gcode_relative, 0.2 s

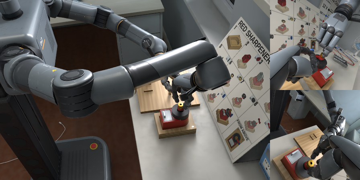R 570 -270 1004, 1 -1 -100, -35 94 -1, 10, tips 17 28 124, 25 65 125, 6 44 68, -13 42 60. L 530 -202 969, -38 -80 -47, -90 43 0, 0, tips 35 -77 94, 30 -110 121, 6 -40 65, -13 -37 60. Base. Camera 390 -866 1690, 3 70 -71, 99 -12 -7

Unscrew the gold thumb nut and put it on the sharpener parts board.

T1 G91 G1 X-0.3 Y-1.5 Z-0.1 A0.0 B0.0 C-22.4 S10.1
T1 M100 (middle) 0.0 -0.8 4.2
T1 M100 (ring) 0.2 -1.0 4.0
